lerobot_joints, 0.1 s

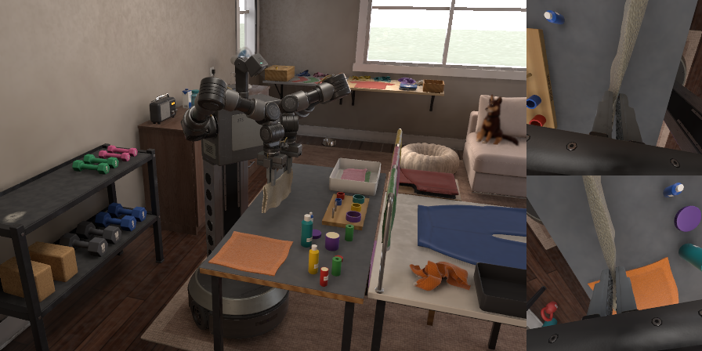R joints 126 15 -116 116 -61 24 70, 456 -115 202, 0 0 -100, 88 48 0, 6. L joints 119 5 -98 121 -70 22 147, 379 24 202, 0 -1 -100, -88 -48 0, 7. Torso joints 653. Base. Camera 1855 -1120 906, -77 53 -36, 56 83 1
{"right_j1.pos": 126.0, "right_j2.pos": 15.1, "right_j3.pos": -116.3, "right_j4.pos": 115.6, "right_j5.pos": -60.6, "right_j6.pos": 24.4, "right_j7.pos": 70.0, "right_grip.pos": 6, "left_j1.pos": 118.7, "left_j2.pos": 4.7, "left_j3.pos": -97.5, "left_j4.pos": 120.8, "left_j5.pos": -70.1, "left_j6.pos": 21.6, "left_j7.pos": 147.0, "left_grip.pos": 6, "t1.pos": 652.9, "forward.pos": 0.0, "left.pos": 0.0, "turn_left.pos": 0.0}

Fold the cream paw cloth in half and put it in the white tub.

{"right_j1.pos": 125.9, "right_j2.pos": 13.6, "right_j3.pos": -114.6, "right_j4.pos": 114.4, "right_j5.pos": -61.6, "right_j6.pos": 25.5, "right_j7.pos": 78.4, "right_grip.pos": 7, "left_j1.pos": 119.4, "left_j2.pos": 8.2, "left_j3.pos": -99.0, "left_j4.pos": 120.0, "left_j5.pos": -70.8, "left_j6.pos": 22.8, "left_j7.pos": 134.9, "left_grip.pos": 7, "t1.pos": 652.9, "forward.pos": 0.0, "left.pos": 0.0, "turn_left.pos": 0.0}
